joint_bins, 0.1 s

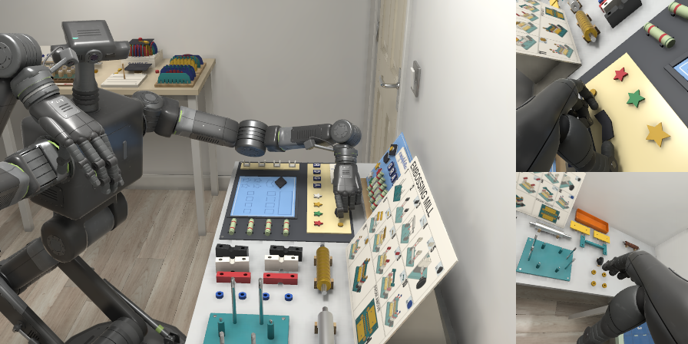R joints 128 63 -59 87 -95 115 -158, 426 -408 398, 0 0 -100, 100 0 0, 96, tips 15 -12 123, 21 106 124, 4 106 125, -13 107 122, -28 104 102. L joints 72 34 -35 52 80 -88 -62, 632 296 4, 0 0 -100, -38 93 0, 32, tips 15 -14 108, 16 -79 109, 6 -44 74, -10 -40 66, -21 -39 59. Torso joints 199. Base. Camera 1080 -1048 818, -42 80 -44, 89 45 -2

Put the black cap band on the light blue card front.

128 128 128 128 128 128 128 255 128 128 128 128 128 128 128 128 128 128 128 128 128 128 128 128 127 128 126 128 128 127 80 128 126 127 129 129 128 128 128 128 128 128 128 128 128 128 128 128 128 128
